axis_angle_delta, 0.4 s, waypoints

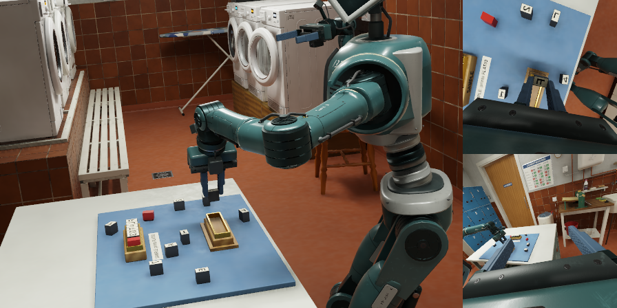R 295 -355 407, 78 62 -9, 62 -79 0, 110. L 423 223 112, 14 -28 -95, -90 -44 0, 27. Base. Camera 21 1641 617, 23 -93 -27, -97 -22 -8

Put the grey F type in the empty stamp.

right position: 0.0 0.0 0.0
left position: -0.2 1.2 -2.0; rotation: 0.18 0.08 -0.98 2.5; gripper: 0.1
base: 0.0 0.0 0.0
